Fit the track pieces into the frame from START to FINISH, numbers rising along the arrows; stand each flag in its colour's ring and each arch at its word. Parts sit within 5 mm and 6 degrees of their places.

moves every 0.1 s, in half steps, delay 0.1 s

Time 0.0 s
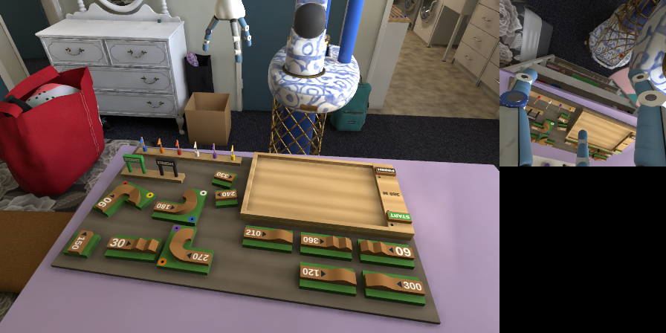C540 R489585491500600500598500480142t500418647i571541647m429541647e548489536

hold
R500494500
R500480500e500482500
R500464500e500464500
R500456500e499454498
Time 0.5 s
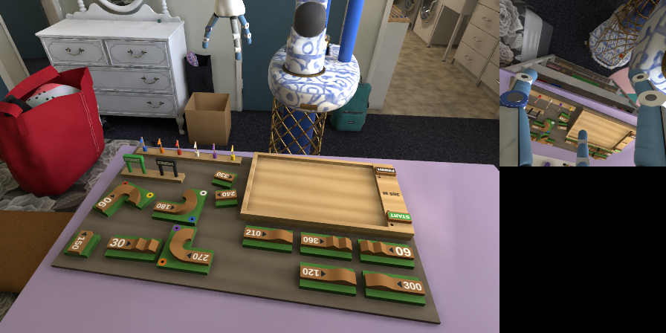C540 R489582491500600500598500480142t500418647i571541647m429541647e548489537

R500460500e499456498
R500468500e498464496
Re499480498
hold
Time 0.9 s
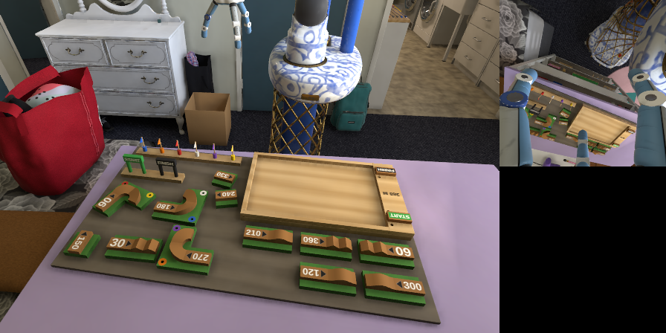C540 R489575491500600500598500480142t500418647i571541647m429541647e548480536

hold
hold
hold
B501499500
B505495502
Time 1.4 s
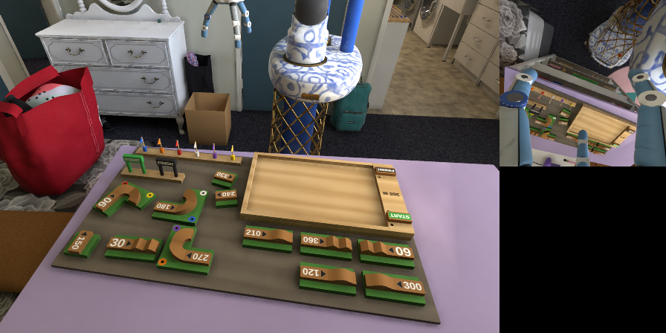C540 R489575491500600500598500480142t500418647i571541647m429541647e548479536

B513487505
B522478509
B530471512
B537464514
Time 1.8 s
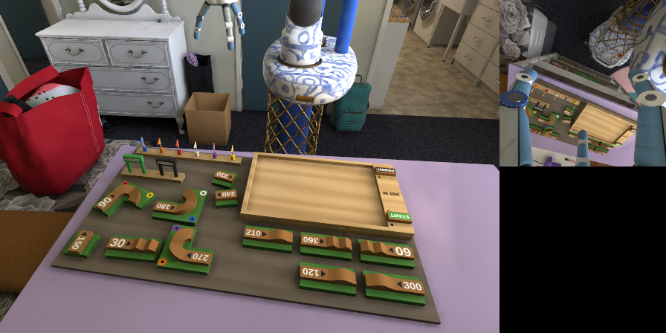C540 R482575485500600500598500482142t500418647i571541647m429541647e542479532

B542459516
B546455518
B548454519
B548454519
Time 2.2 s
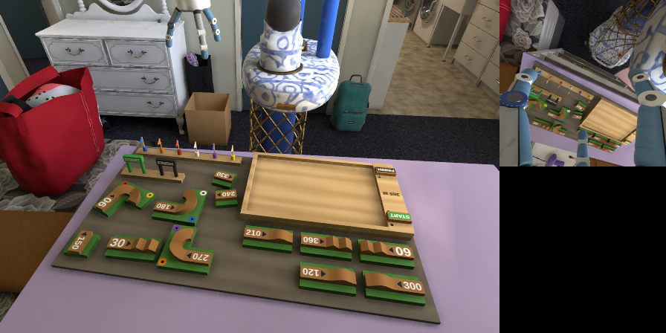C540 R465575467500600500599500487142t500418647i571541647m429541647e523479518

B546455518
B541459516
B536465514
B529472511
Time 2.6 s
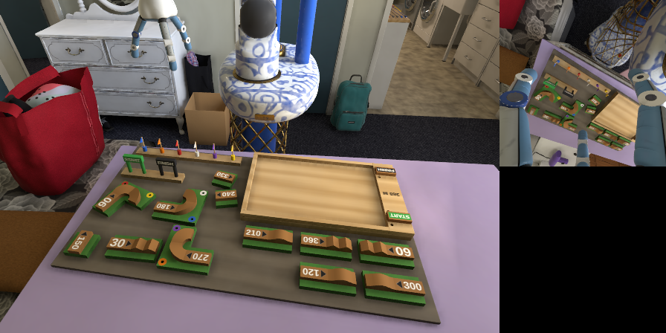C540 R447575448500600500600500491142t500418647i571541647m429541647e503479502

B521479508
B511488504
hold
hold
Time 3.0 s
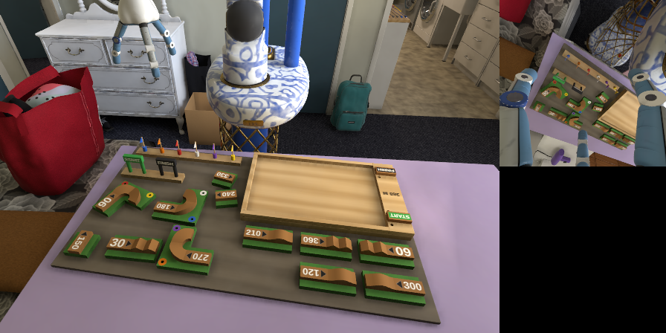C540 R440575440500600500600500493142t500418647i571541647m429541647e493479493

hold
hold
hold
hold
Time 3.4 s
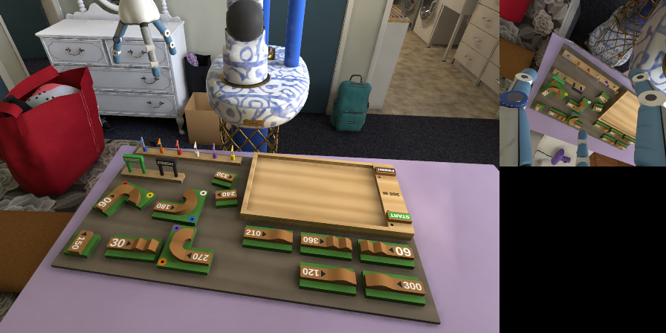C540 R441575441500600500600500493142t500418647i571541647m429541647e493479494

hold
hold
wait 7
R500488494500502500500
R500476487500506500500t500503500i498499500m502499500
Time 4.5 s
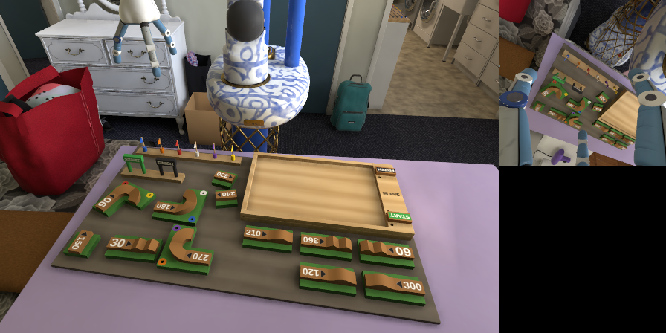C540 R441575441500600500600500493142t500418647i571541647m429541647e493479494

R499476477500512500500t500508500i493496500m507496500
R499484465500518500500t500512500i490494500m510494500
R499492452500524500500t500511500i490495500m509495500
R499498446500528500500t500508500i491495500m509495500
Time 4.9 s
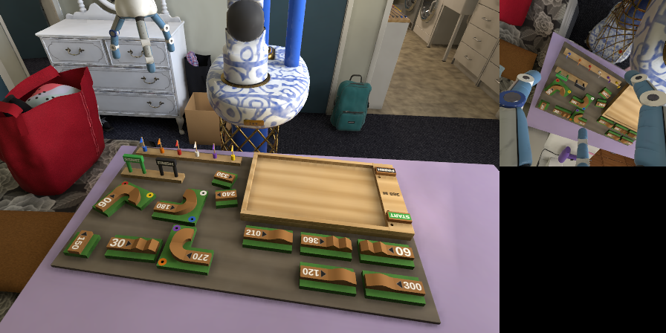C540 R441570436500600500599500485133t500426647i564537647m436537647e493479491

R498500442500530500500t500506500i491495500m509495500
R498500442500530500500t500505500i491494500m509495500
R500500441498530501500t500505500i491494500m509495500
R500500441498530501500t500506500i491495500m509495500
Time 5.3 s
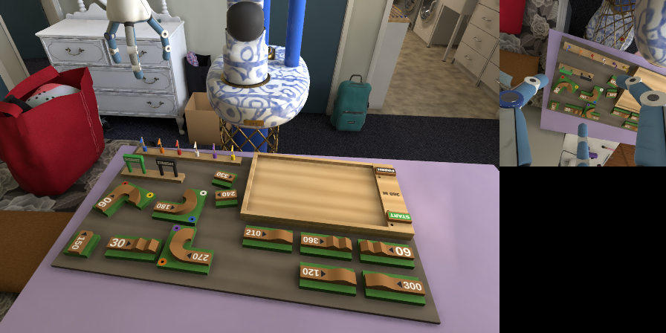C540 R441570424500600501594500465110t500435647i553531647m446531647e494479478

R498500442498528501500t500507500i490495500m509494500
R498500442500528500500t500508500i490495500m510494500
R498498442498530501500t500508500i490494497m510494497
R498500442497530499500t500508500i490494492m510494493
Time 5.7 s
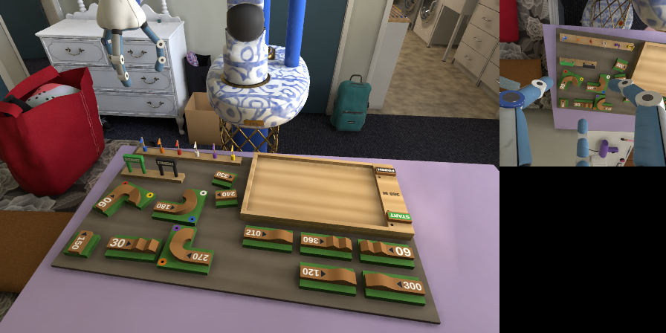C540 R441570412500600501584500446088t500443647i543525647m457525647e494480467

R498508442497530499500t500508499i490494488m510494488
R498520442500530500500t500509498i491495488m510495488
R500540441500530500500t500511493i497498494m504498494
R500560441498530501500t500512490i497498496m503498496
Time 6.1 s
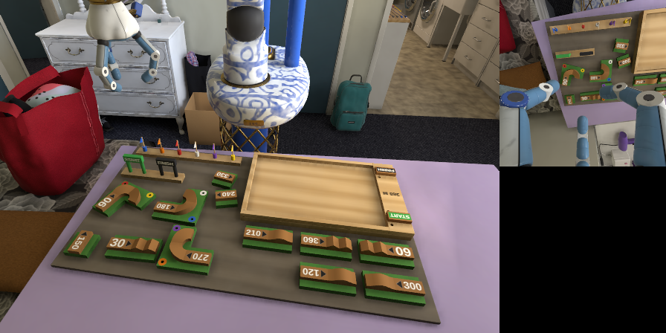C540 R440572400501600501570500429061t500453646i530517636m470517636e494484455

R498574442498530501500t500512488i499499499e501538426
R498580442498530501500t500512496i492495496m508495496e501544424
R500582441498530501500t500498502i499500500m501500500e499548427
R498582442498530501500t500499499
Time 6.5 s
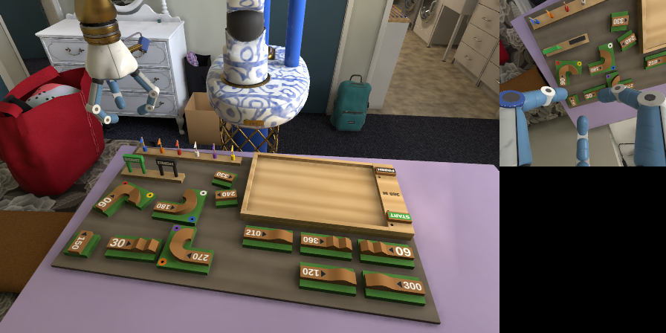C540 R440586388501600501553500415046t500468635i526515632m474515632e494492439

R498582442498530501500t500502497i497499499m503499499
R498582442498530501500t500501497i502501500m498501500
R498582442498528501500t500501498i502501500
R500582441498528501500
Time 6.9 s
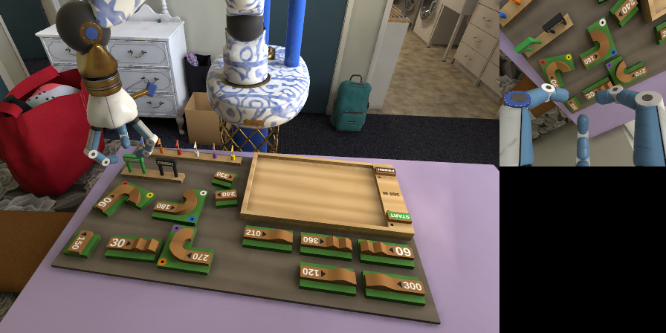C540 R440603376501600501533501406041t500470634i524514631m476514632e493504424

R498582442497530503500i502501501m498501501
R500584441497530503500
R500582441498530501500e493580454
R498582442498528501500e488584458
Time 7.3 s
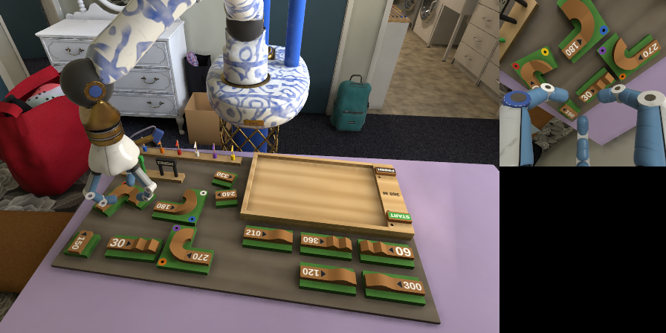C540 R441621364500600501512501401046t500469633i527516632m473515633e491519413

R499578450498526501500e489580466
R499568458496522501500
R499550471496514501500
R498532482498508501500
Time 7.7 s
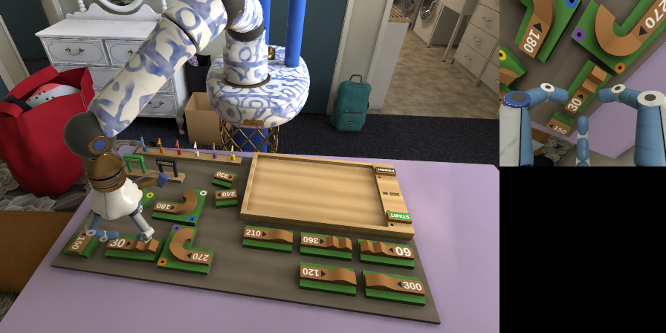C540 R441637353501600501493501400047t500469633i527516633m473516633e488536406

R498514492498504501500
hold
hold
hold
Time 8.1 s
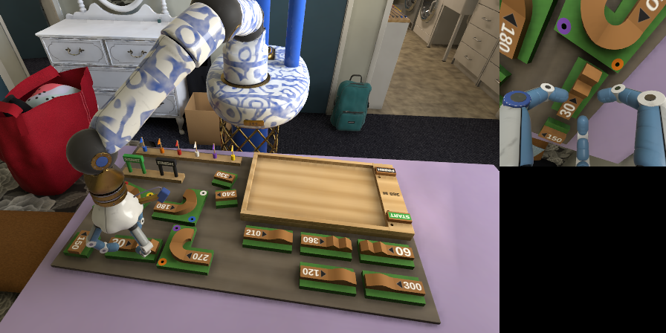C540 R440641351500600500489500401047t500469633i527516633m473516633e487540404

hold
hold
R497508503
R496516506
R495522504
